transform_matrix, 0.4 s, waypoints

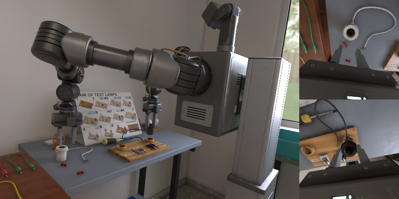R 463 -75 121, 0 -1 -100, -1 -100 1, 45. L 501 403 96, 0 0 -100, -15 -99 0, 41. Base. Camera -284 787 403, 66 -74 -12, -73 -67 9
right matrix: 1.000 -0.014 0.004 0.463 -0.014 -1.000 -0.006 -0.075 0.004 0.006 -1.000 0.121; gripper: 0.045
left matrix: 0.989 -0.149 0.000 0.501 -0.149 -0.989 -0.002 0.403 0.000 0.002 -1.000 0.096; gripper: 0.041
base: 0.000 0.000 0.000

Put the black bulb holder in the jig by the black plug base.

right matrix: 1.000 -0.014 0.005 0.461 -0.014 -1.000 -0.004 -0.072 0.005 0.004 -1.000 0.101; gripper: 0.035
left matrix: 0.989 -0.149 0.000 0.500 -0.149 -0.989 -0.002 0.403 0.000 0.002 -1.000 0.096
